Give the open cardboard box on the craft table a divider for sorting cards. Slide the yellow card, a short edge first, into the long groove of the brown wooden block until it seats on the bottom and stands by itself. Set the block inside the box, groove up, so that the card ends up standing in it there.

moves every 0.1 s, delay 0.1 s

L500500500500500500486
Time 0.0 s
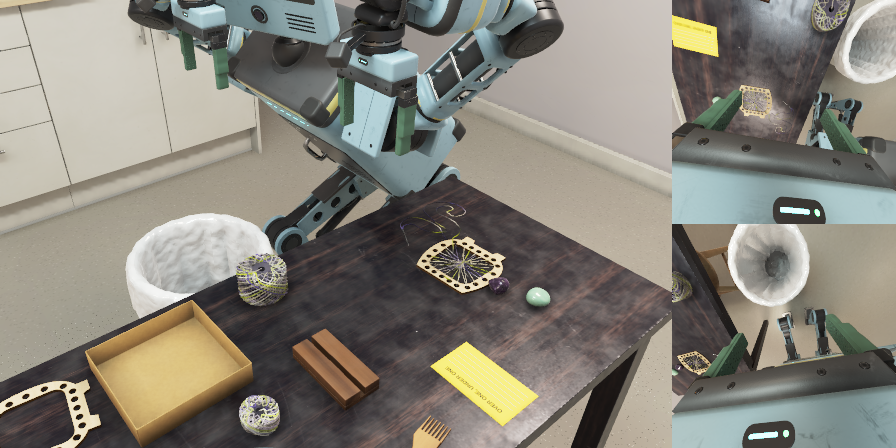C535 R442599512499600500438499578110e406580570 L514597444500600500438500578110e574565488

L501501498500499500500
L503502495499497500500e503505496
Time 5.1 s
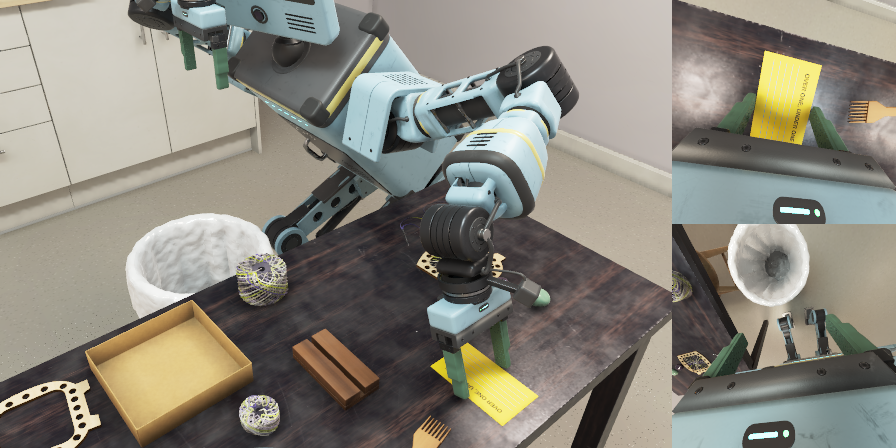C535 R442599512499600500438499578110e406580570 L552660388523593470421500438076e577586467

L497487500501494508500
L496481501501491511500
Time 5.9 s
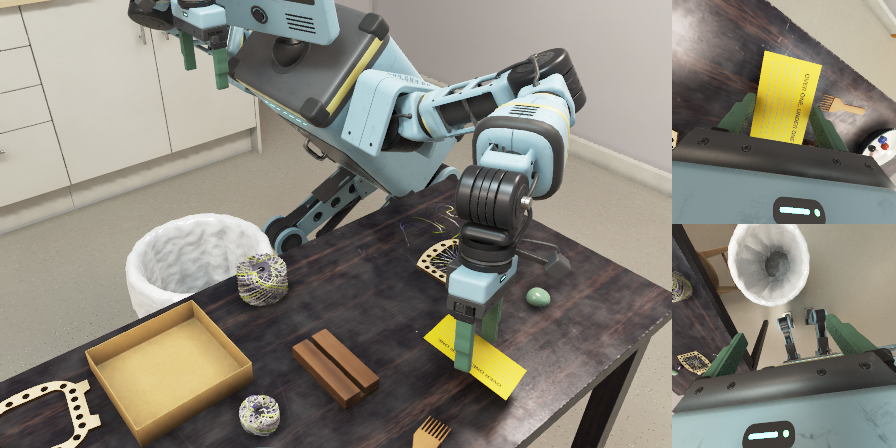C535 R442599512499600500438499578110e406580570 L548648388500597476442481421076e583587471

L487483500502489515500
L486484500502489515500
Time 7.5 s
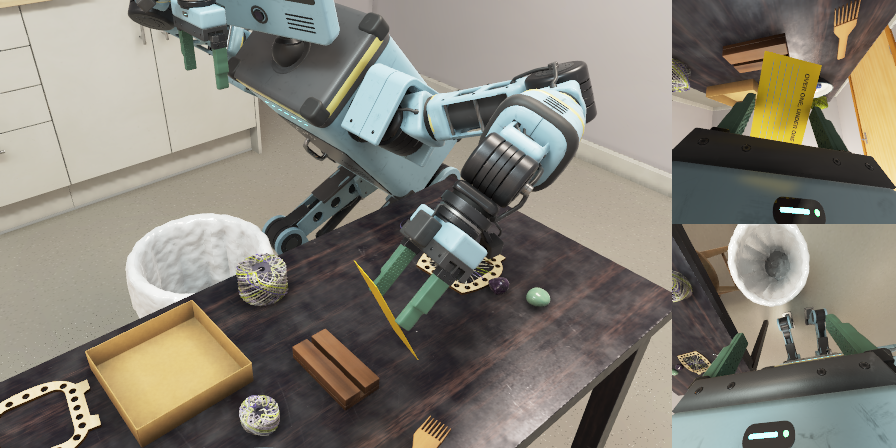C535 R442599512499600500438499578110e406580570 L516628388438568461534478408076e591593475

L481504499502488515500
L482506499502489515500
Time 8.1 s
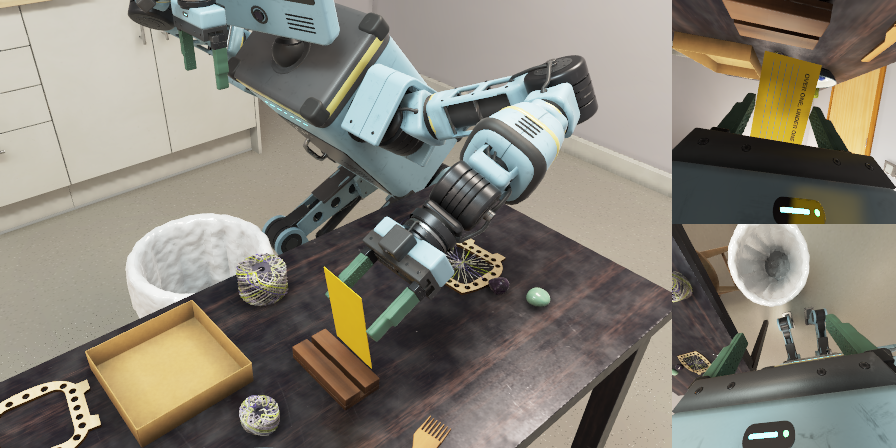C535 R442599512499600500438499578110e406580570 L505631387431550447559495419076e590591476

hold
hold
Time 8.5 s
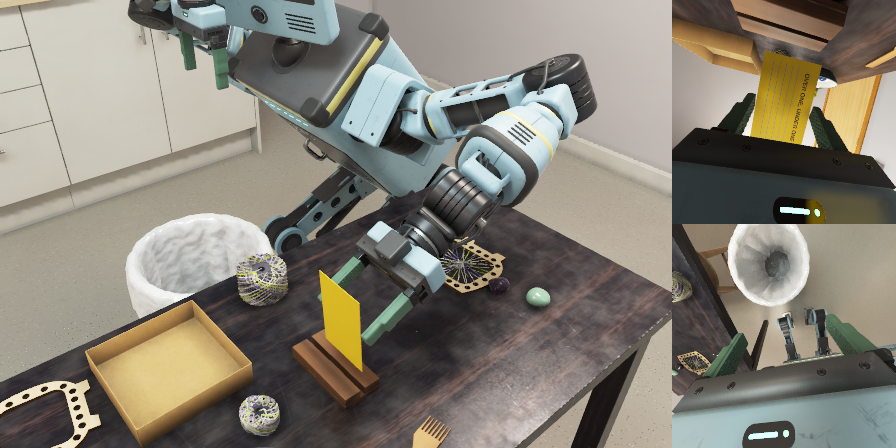C535 R442599512499600500438499578110e406580570 L503632387431545444563501422076e590591476

L498505502
L497508503499500499500
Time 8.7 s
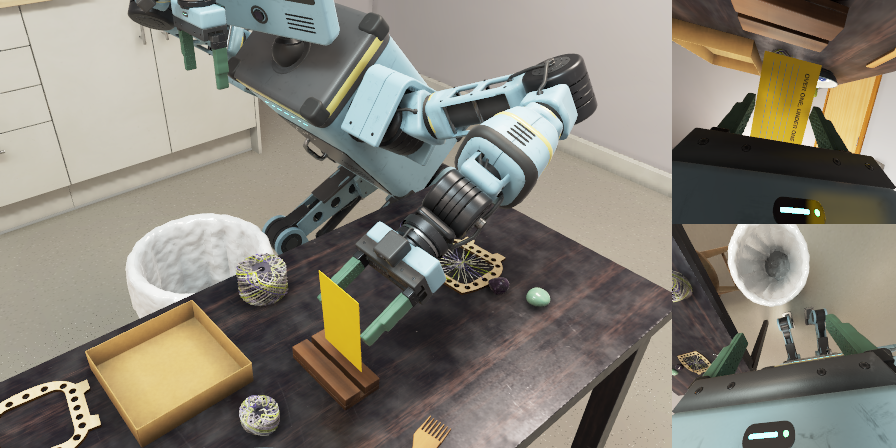C535 R442599512499600500438499578110e406580570 L503633387430545444563501422076e590591476

L497510504
L497510503
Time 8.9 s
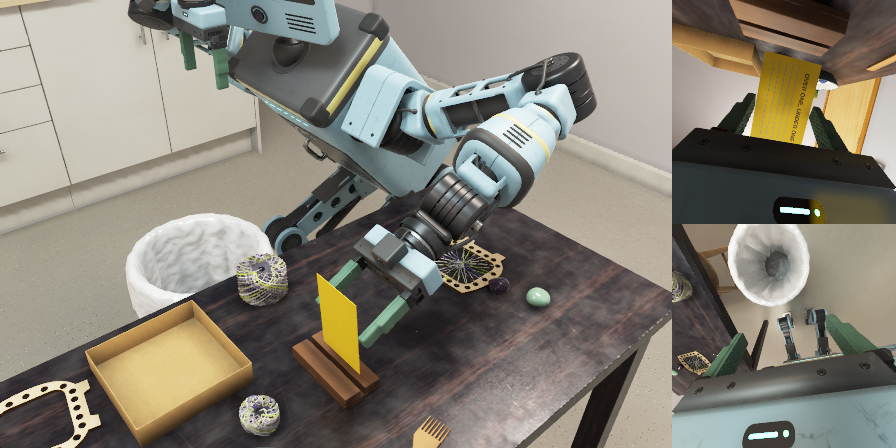C535 R442599512499600500438499578110e406580570 L502634388431545444563500422076e589590476

L499509501
L500509501
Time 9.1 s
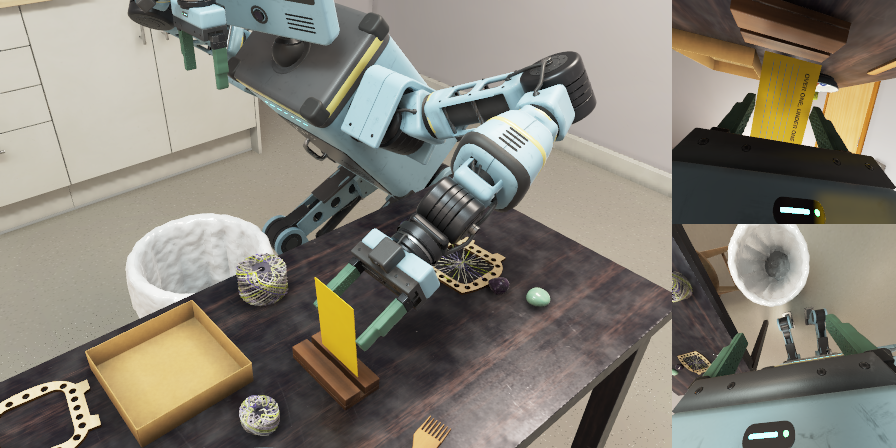C535 R442599512499600500438499578110e406580570 L502636389431545444563499422076e589590476

L500509501
L499508500
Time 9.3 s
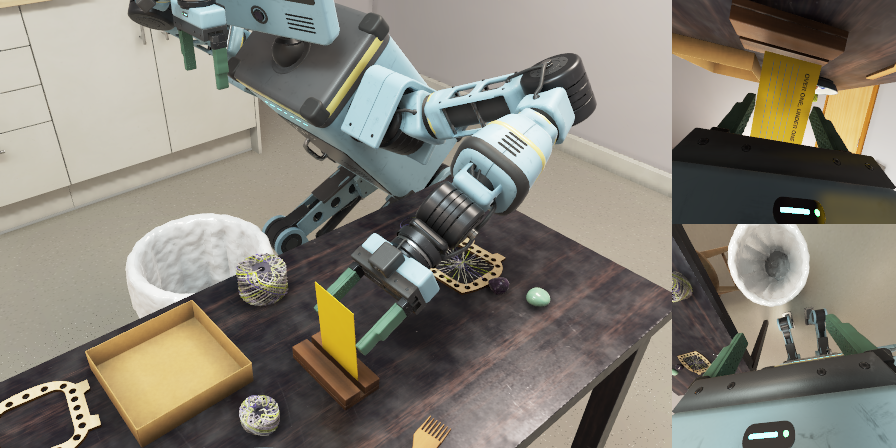C535 R442599512499600500438499578110e406580570 L502639389431545444563499422076e589591475

L499508500
L500509500
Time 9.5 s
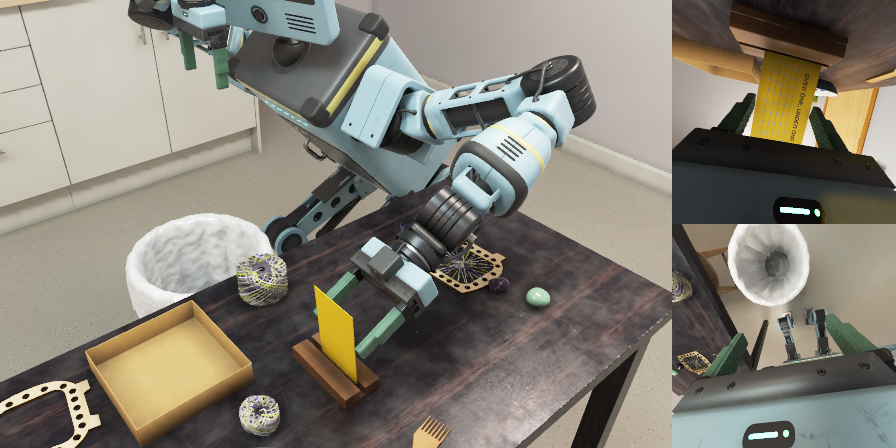C535 R442599512499600500438499578110e406580570 L501640389431545444563499422076e589591475

L500508500
L500505499
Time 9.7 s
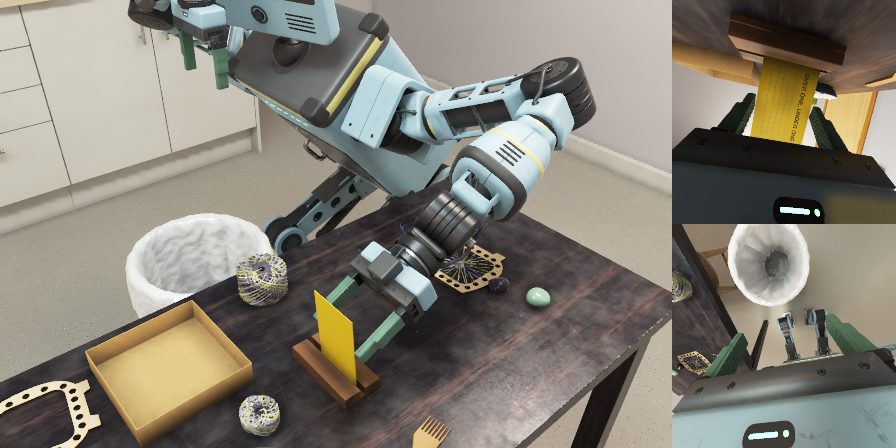C535 R442599512499600500438499578110e406580570 L501642389431545444563499422076e589592474

L500503500
L501502500
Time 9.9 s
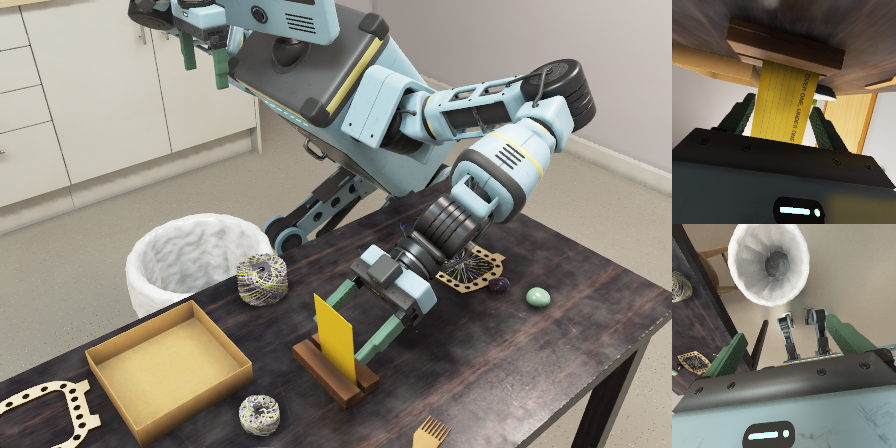C535 R442599512499600500438499578110e406580570 L501643389431545444563499422076e589592474

hold
hold
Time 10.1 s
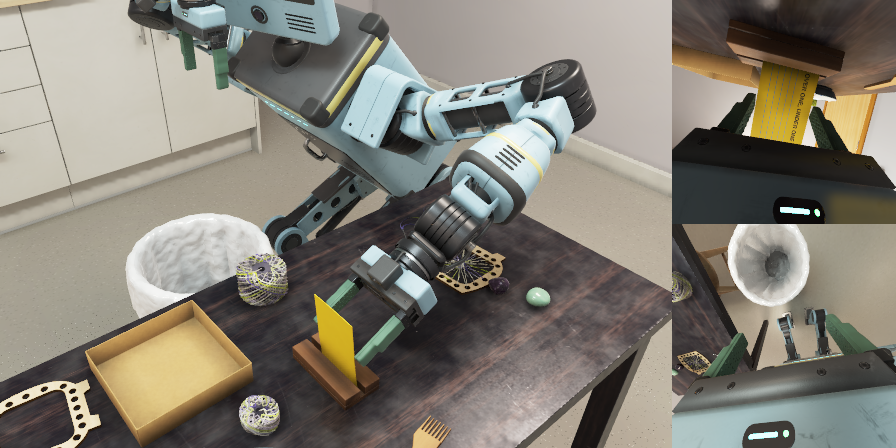C535 R442599512499600500438499578110e406580570 L501643389431545444563499422076e589593474

L500500500500500499518
hold
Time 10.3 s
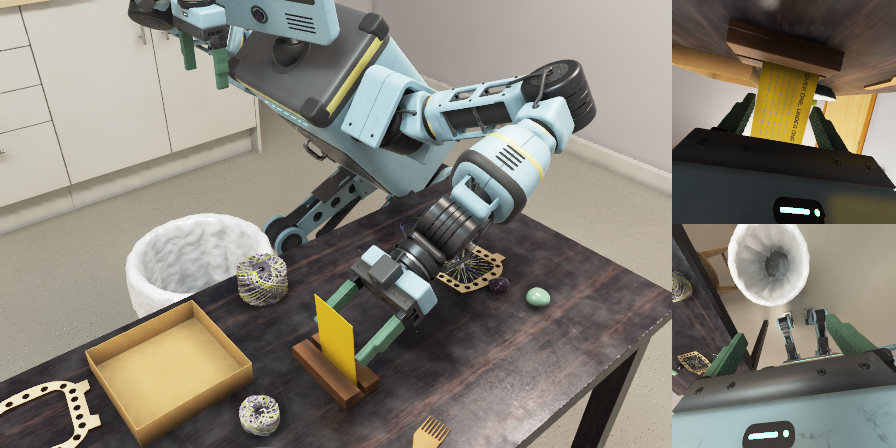C535 R442599512499600500438499578110e406580570 L501644389431545444563499422079e589593474

hold
L500500500
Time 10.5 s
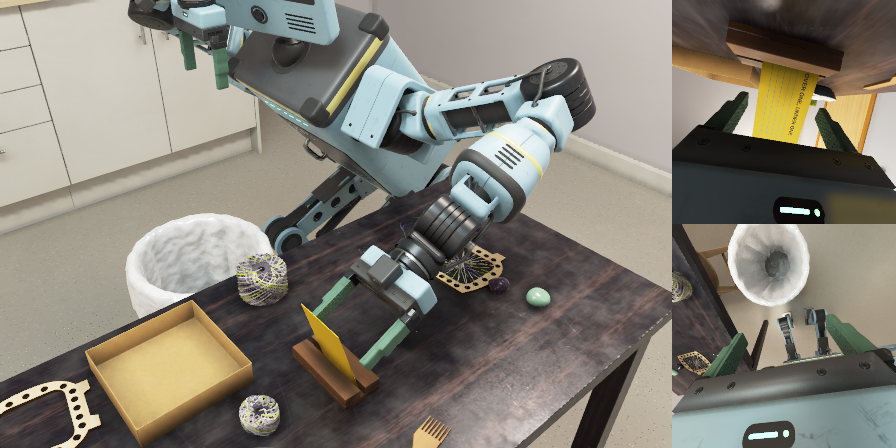C535 R442599512499600500438499578110e406580570 L501644389431546444563499422094e589592474

hold
hold
L503499504
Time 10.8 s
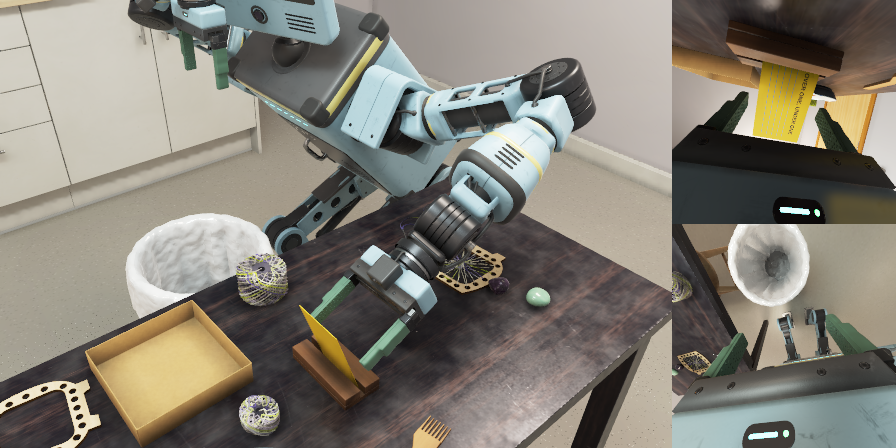C535 R442599512499600500438499578110e406580570 L501644389431546444563499422094e589592474

L506497508500501499500
L509494514500503496500
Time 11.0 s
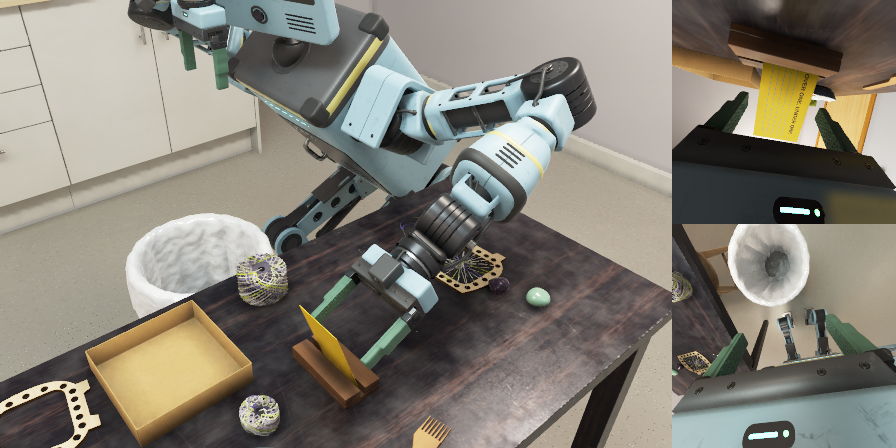C535 R442599512499600500438499578110e406580570 L502643390431546444563499422094e589592474

L510493517499505492500
L509494517499507488500
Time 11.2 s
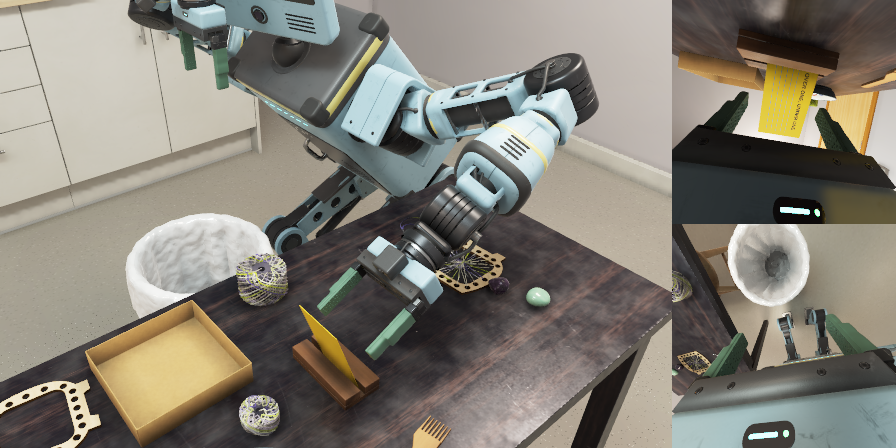C535 R442599512499600500438499578110e406580570 L504642392431548445561497421094e591591477

L507495517499510486500
L506496515498511485500
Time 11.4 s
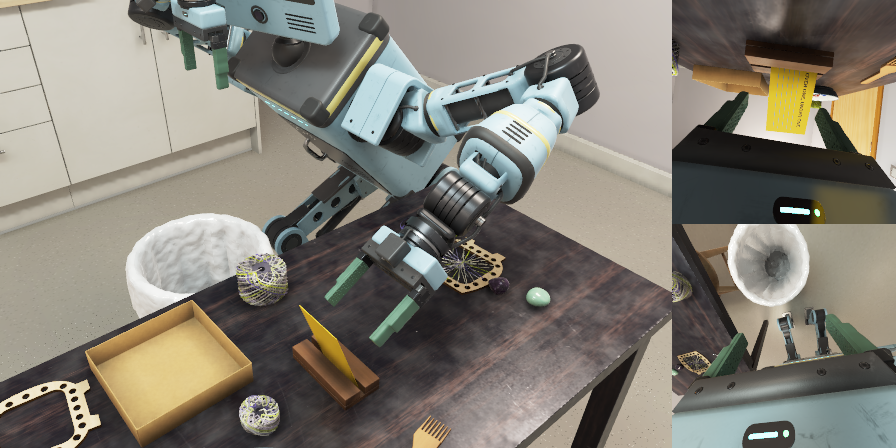C535 R442599512499600500438499578110e406580570 L506641397433555449555490417094e592589480

L505495515498511484500
L503495515498511484500e493484506
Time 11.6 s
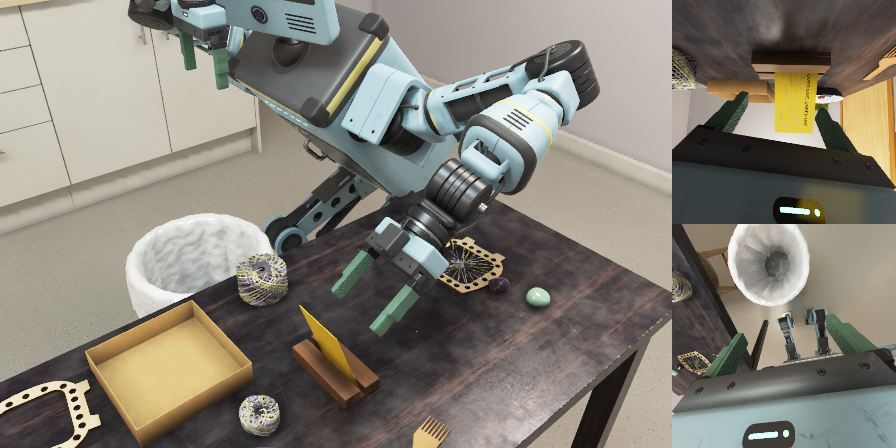C535 R442599512499600500438499578110e406580570 L507640400436561454546482413094e592587482

L502495515499510484500e492484505
L500494514499510484500e491486503
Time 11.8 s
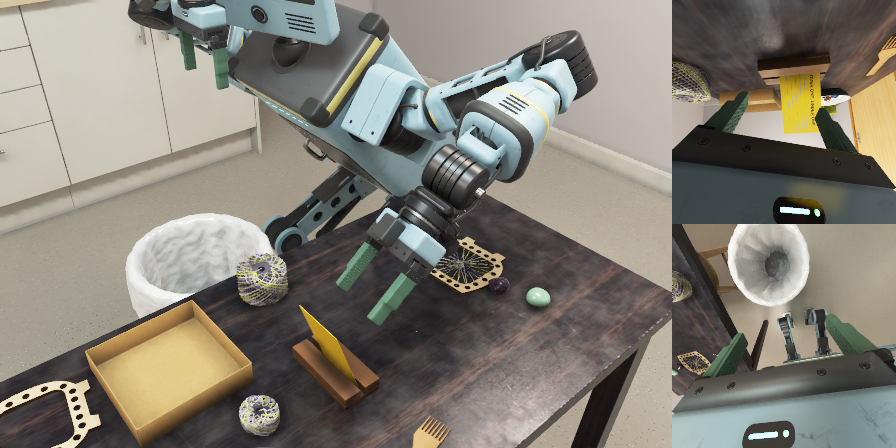C535 R442599512499600500438499578110e406580570 L508638403440568458537476410094e591584483

L498494513498511484500e490487501
L496495513498511484500
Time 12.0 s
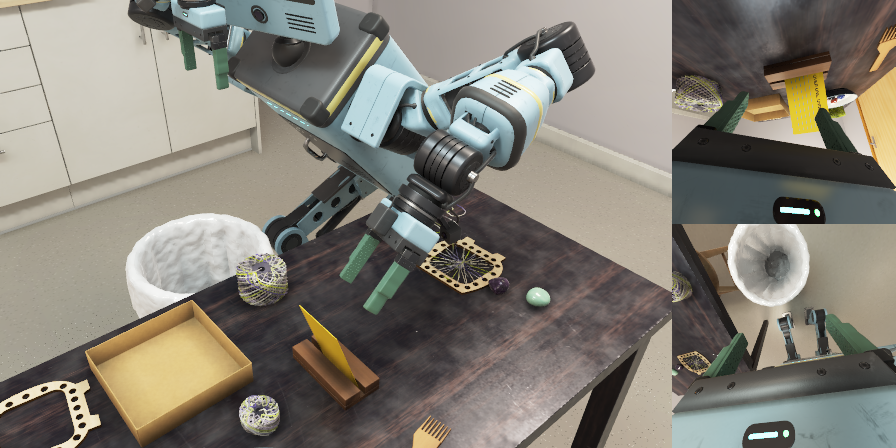C535 R442599512499600500438499578110e406580570 L508637406444573461529473408094e589581484

L494495512499511485500
L492495510499511485500
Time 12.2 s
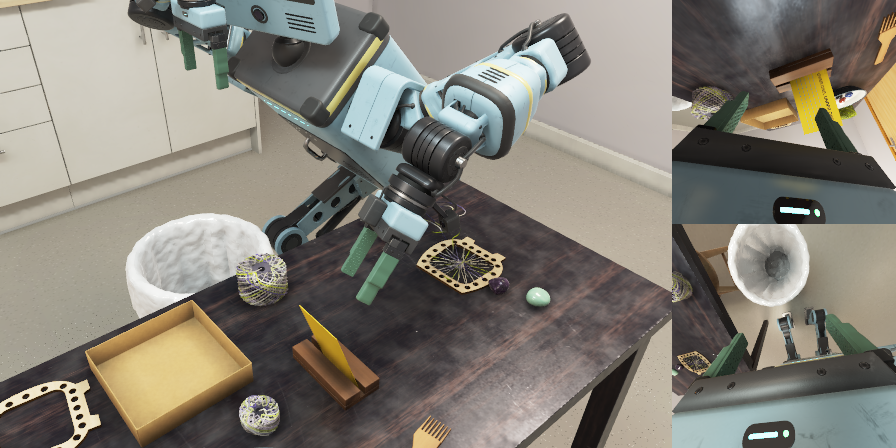C535 R442599512499600500438499578110e406580570 L507636409452580465515468407094e586578484

L490497508498510485500e484491491
L489498506498510484500e484495487
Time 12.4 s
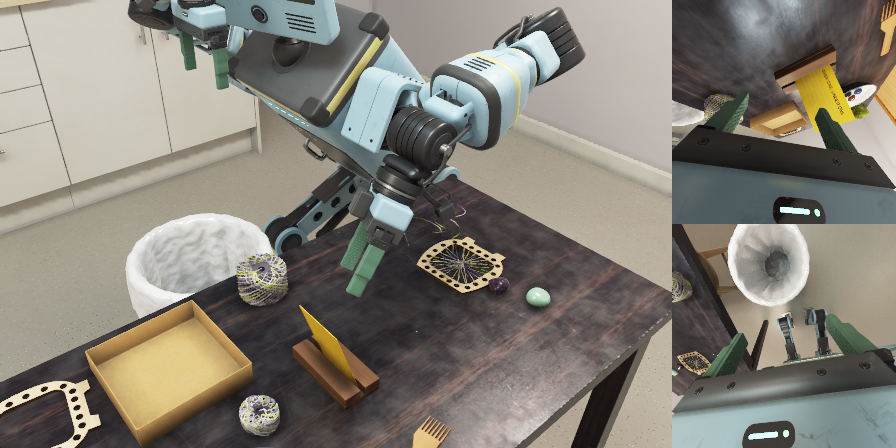C535 R442599512499600500438499578110e406580570 L505635411459585468503466406094e583575483

L489498504498511484500
L488499502499511485500e478493486
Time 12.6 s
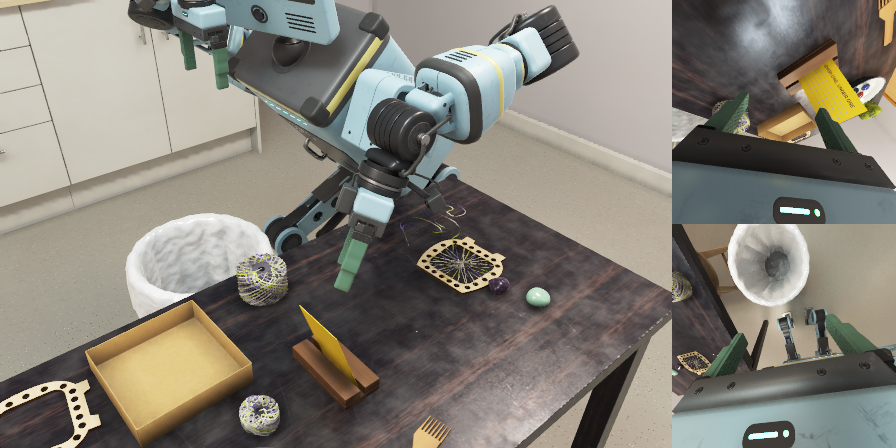C535 R442599512499600500438499578110e406580570 L502634412467589469492465407094e579574481

L487500500499510484500e478497483
L488503498498510484500e476497483
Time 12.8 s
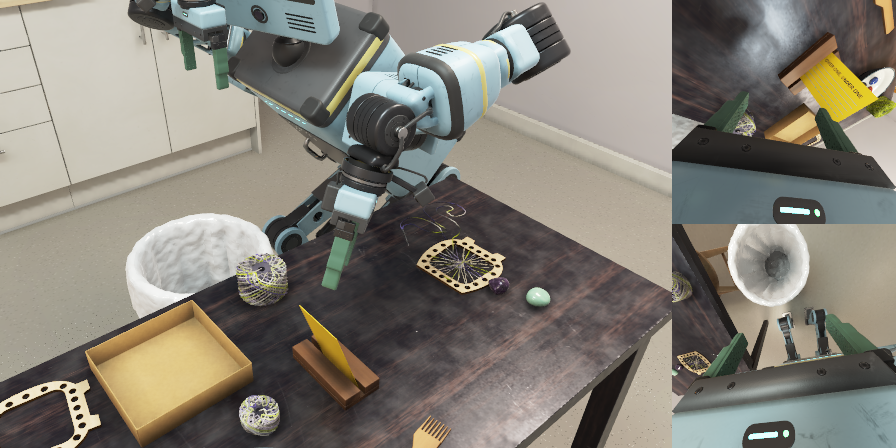C535 R442599512499600500438499578110e406580570 L500634413473592470483465408094e575572478

L489504496498511485500e476498484
L489504495498511485500e475499484
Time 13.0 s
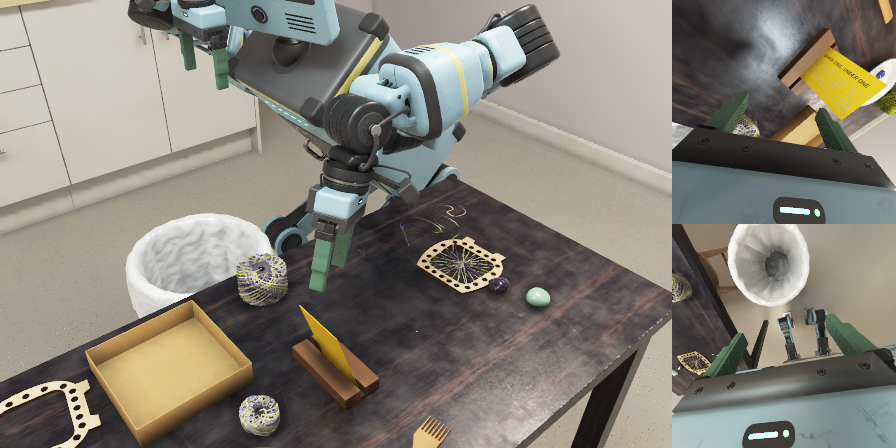C535 R442599512499600500438499578110e406580570 L497635412485594471469467411094e569572474

L490506493498510485500e476503482
L492507492498510485500e476503483
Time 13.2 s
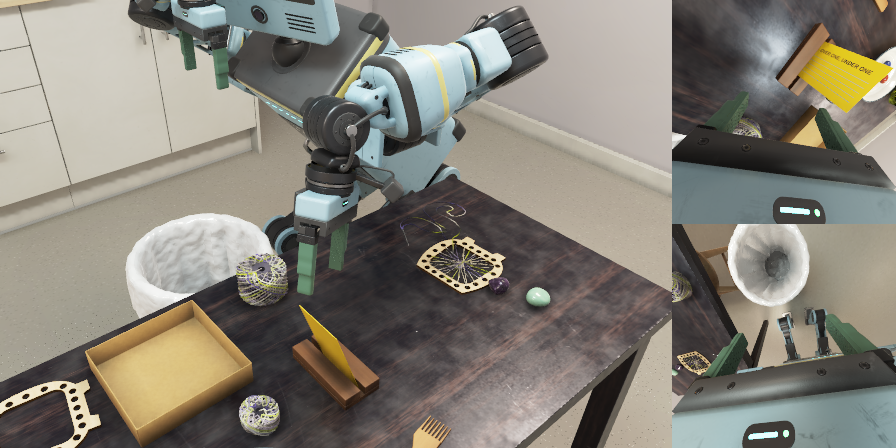C535 R442599512499600500438499578110e406580570 L495636411493595471458471414094e564572470

L494508491499511484500e476505484
L495508490498511484500e477505485
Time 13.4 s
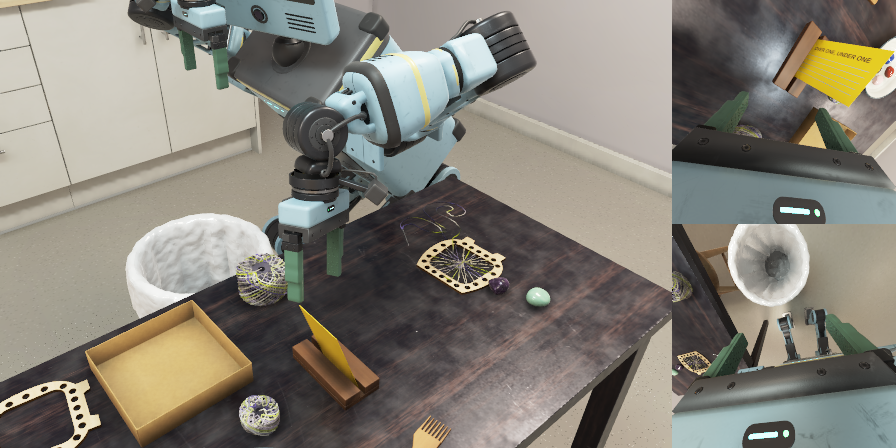C535 R442599512499600500438499578110e406580570 L493638409502595470449475418094e559572466

L496509489498510485500e476503488
L498509488498510485500e479505489
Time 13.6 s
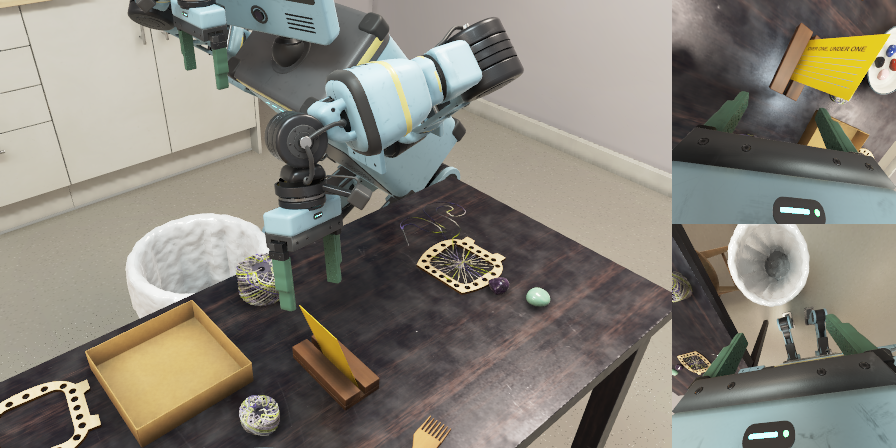C535 R442599512499600500438499578110e406580570 L492640407511594468439481423094e554574463

L500510489498511485500e480507489
L500510489498510486500e483508489
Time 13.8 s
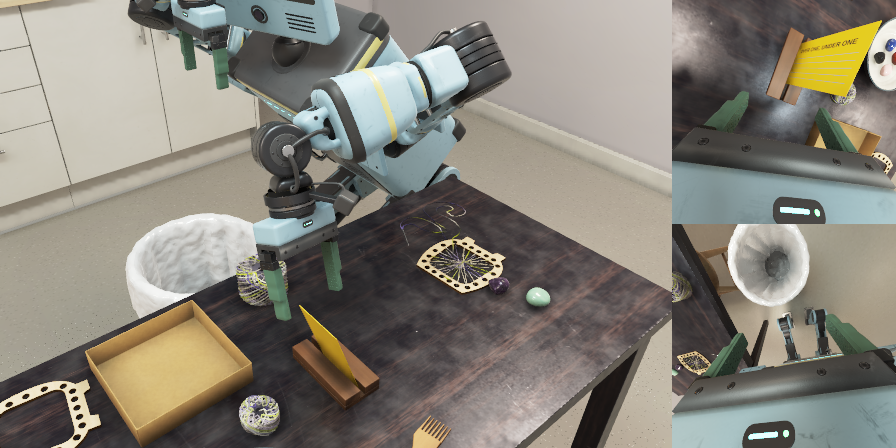C535 R442599512499600500438499578110e406580570 L492642404519592466432488428094e549574461

L501508490499508487500e486508490
L501506493499506491500e490506493
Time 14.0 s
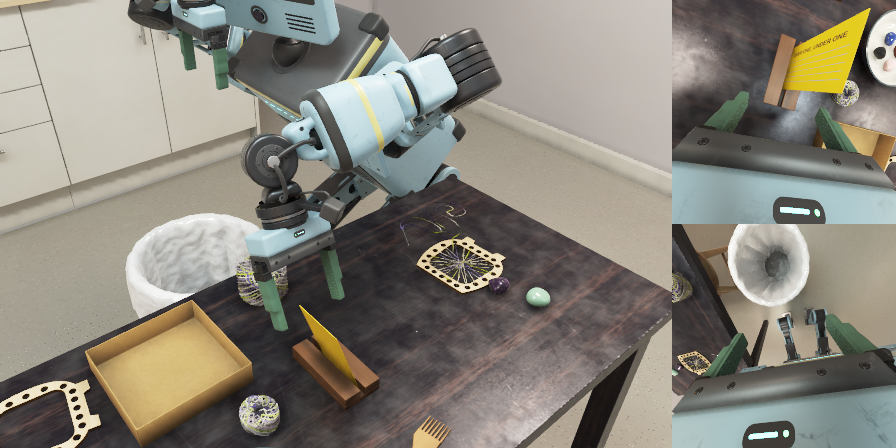C535 R442599512499600500438499578110e406580570 L492644402526589463426494433094e545576458

L501504495499504494500
hold
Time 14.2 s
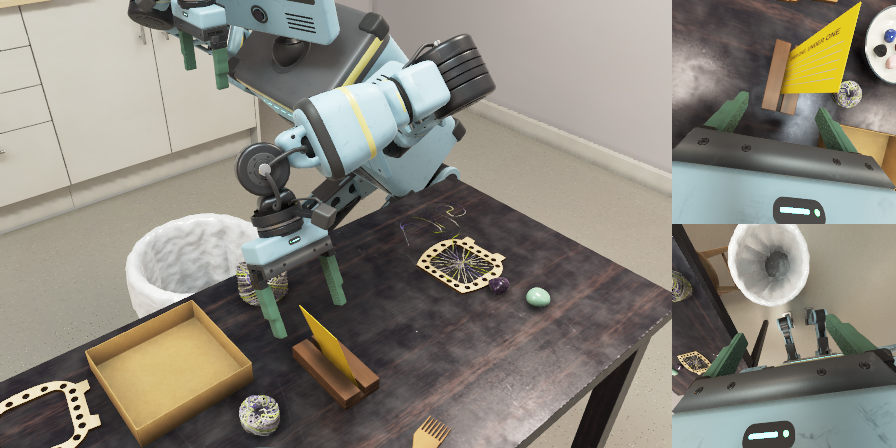C535 R442599512499600500438499578110e406580570 L492645401530588462423498436094e543577457

hold
hold
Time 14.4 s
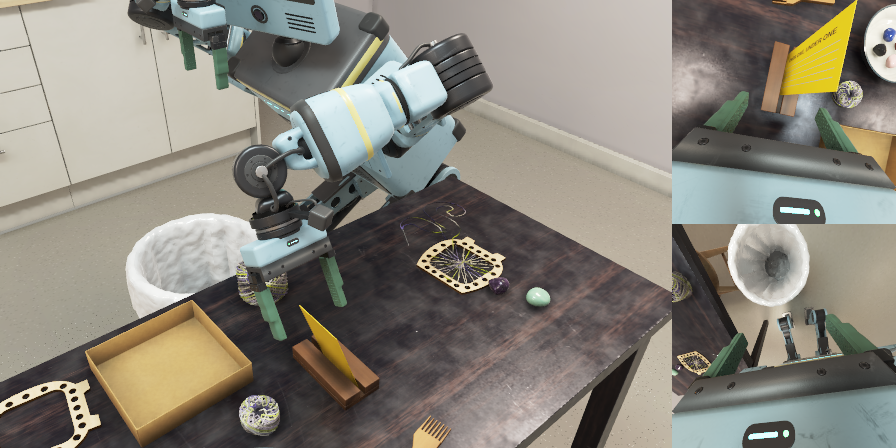C535 R442599512499600500438499578110e406580570 L493645400531587461422500437094e542577456

L500503500500500500488
L501507500
L503513499500501500500
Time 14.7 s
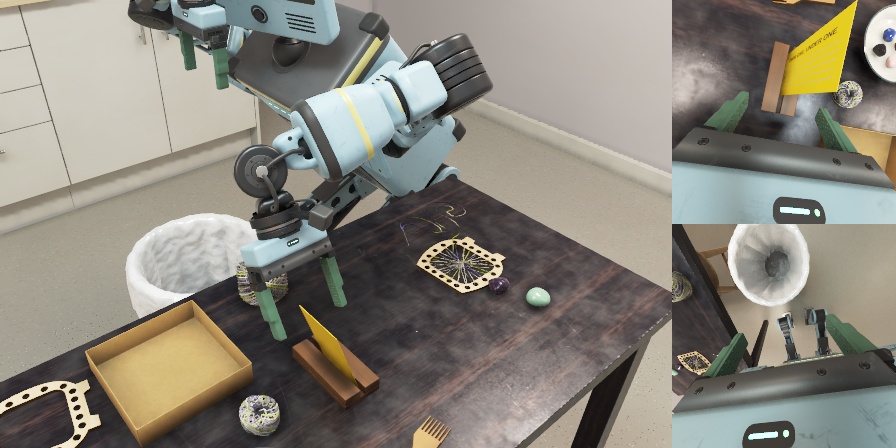C535 R442599512499600500438499578110e406580570 L493645400531587461422500437094e542577456

L504517498
L504519497
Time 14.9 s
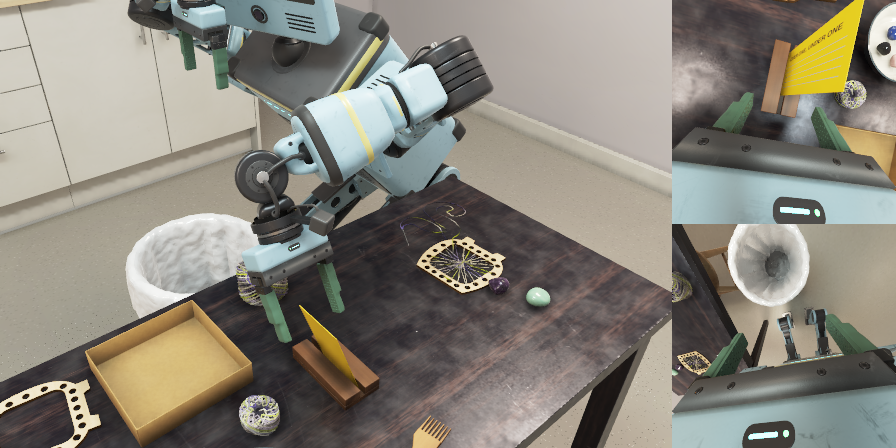C535 R442599512499600500438499578110e406580570 L493648400531587461422500438082e542578456

L504519496
L503517497
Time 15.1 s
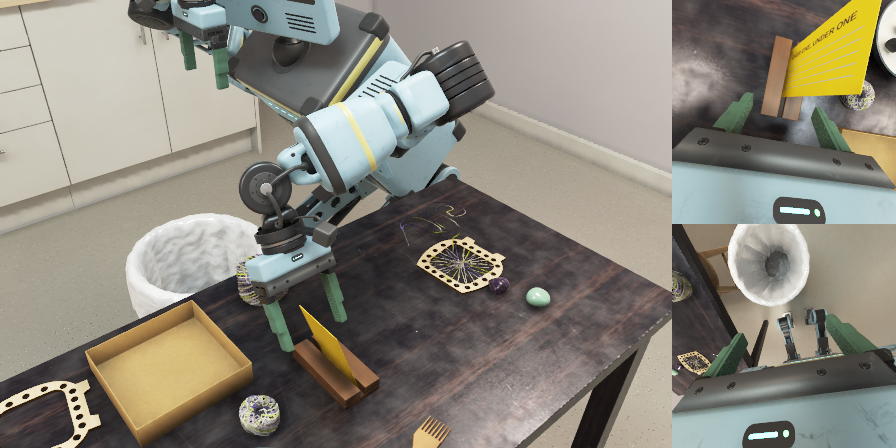C535 R442599512499600500438499578110e406580570 L494652400531587461422500438082e542580455

L502514498500501500500
L501510498
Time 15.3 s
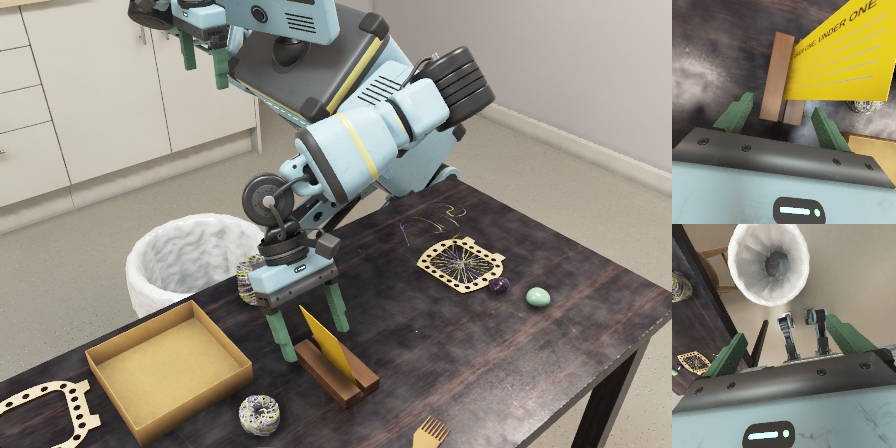C535 R442599512499600500438499578110e406580570 L495655399531587461422500438082e542581454

L501506498
hold
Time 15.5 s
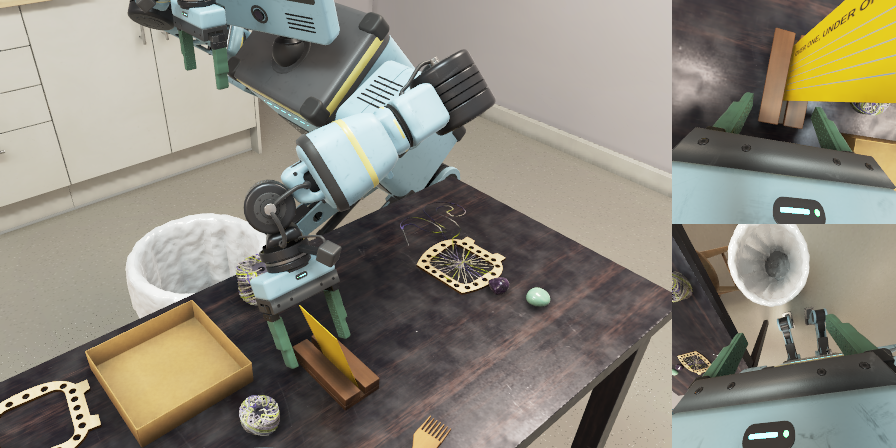C535 R442599512499600500438499578110e406580570 L495658398531587460421500439082e542582453

L500501500
hold
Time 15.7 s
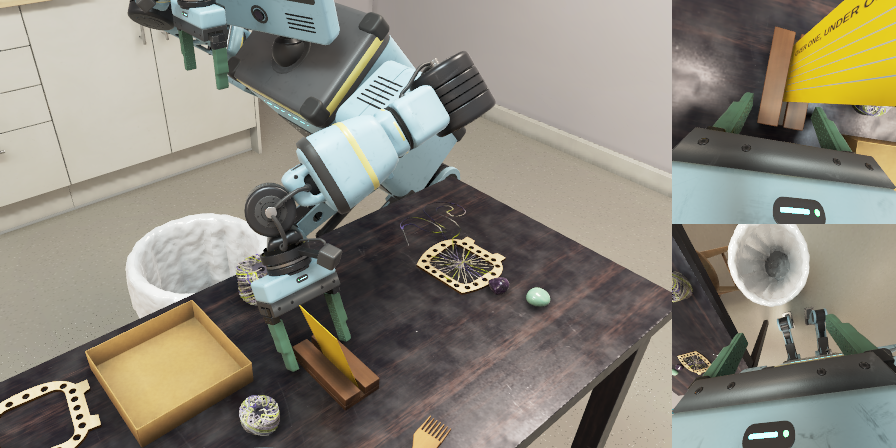C535 R442599512499600500438499578110e406580570 L495659398531587461421500439082e542583453

hold
L500500500500500500469
hold
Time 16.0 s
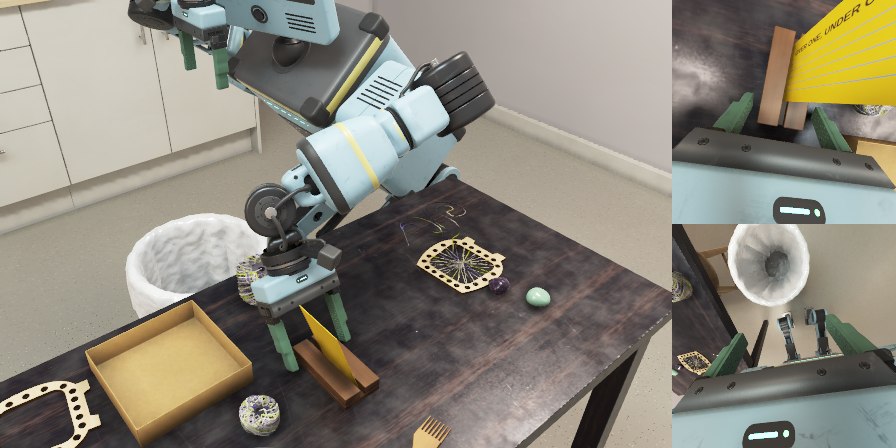C535 R442599512499600500438499578110e406580570 L495659398531587461421500439082e542583453

hold
hold
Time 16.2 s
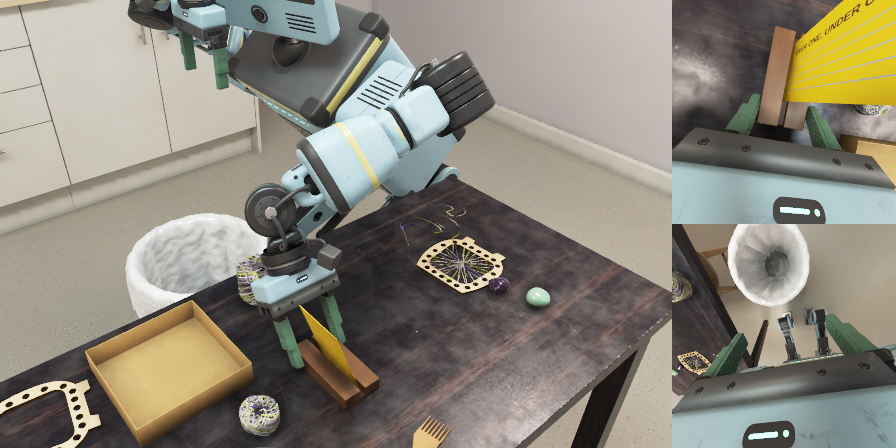C535 R442599512499600500438499578110e406580570 L495659398531587461421500439060e542583453

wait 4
L500494500
L499488500500501500500
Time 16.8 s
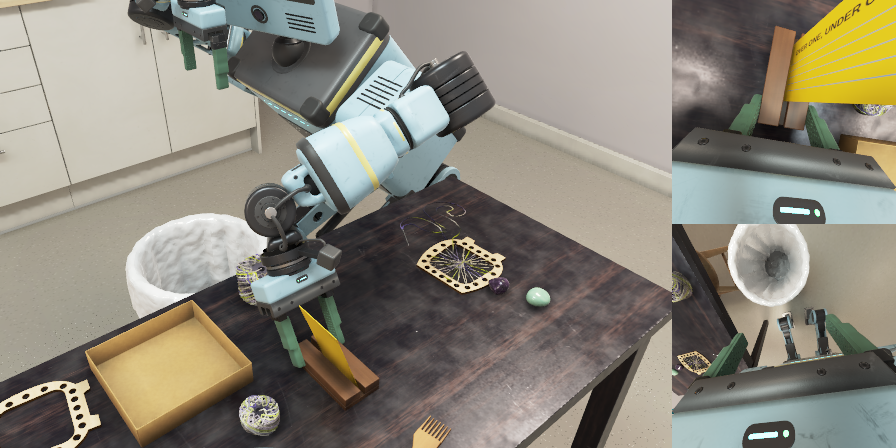C535 R442599512499600500438499578110e406580570 L495659398531587461421500439060e542583453

L497481499500505500500
L494476499500509500500
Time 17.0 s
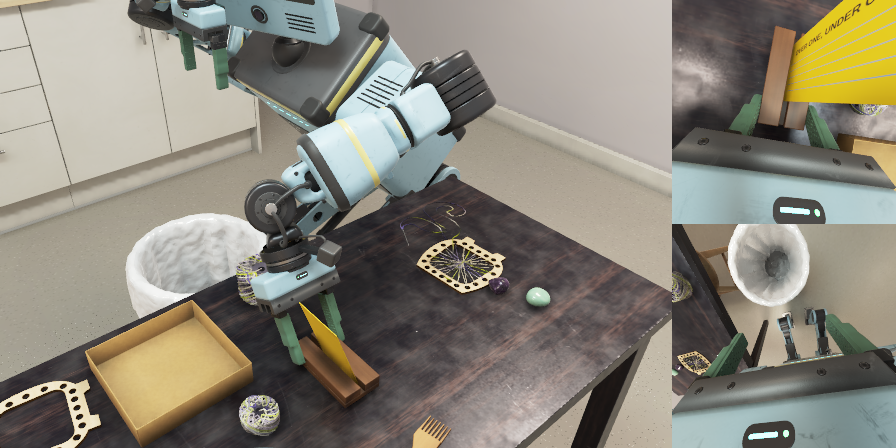C535 R442599512499600500438499578110e406580570 L495657398530587461421500439060e543582453

L492475499499514500500
L490477499499517500500
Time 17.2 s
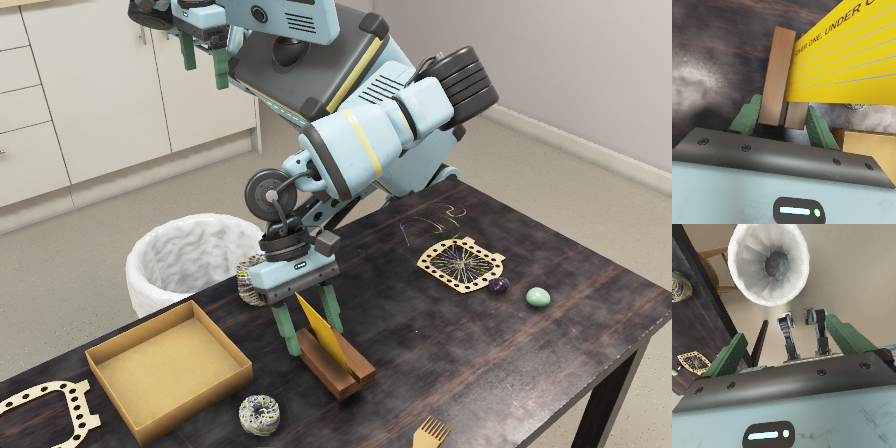C535 R442599512499600500438499578110e406580570 L494652398528587459417500444060e544581455

L488480498500519500500
L486483497500519500500
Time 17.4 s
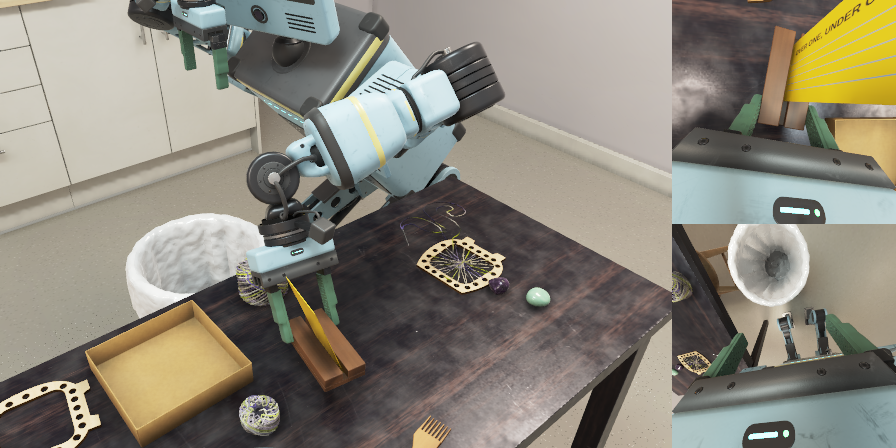C535 R442599512499600500438499578110e406580570 L492647398522587455411499455060e547580456

L484485498500519500500
L482487498500519500500
